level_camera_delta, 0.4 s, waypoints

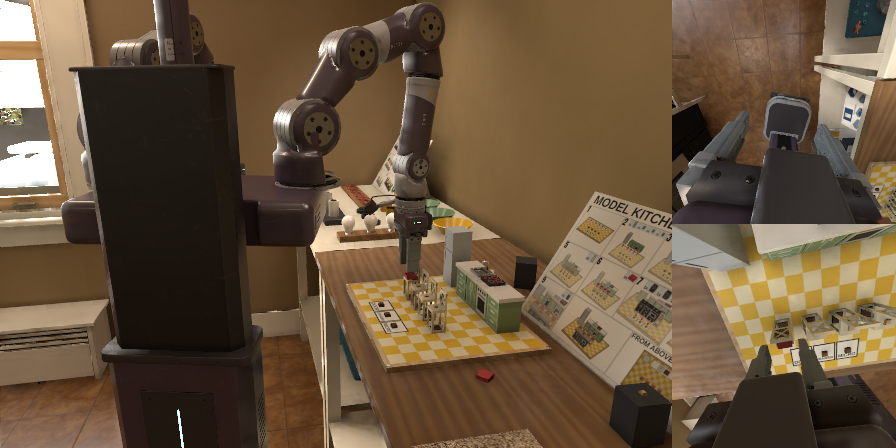R 160 393 1026, 1 100 0, 17 0 -99, 40. L -311 330 1330, 0 100 0, 100 0 -8, 94. Base. Camera 493, -1 28 96, 100 2 0

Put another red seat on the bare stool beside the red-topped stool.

R501466520500501500500 L499500500500500500500 B500500500
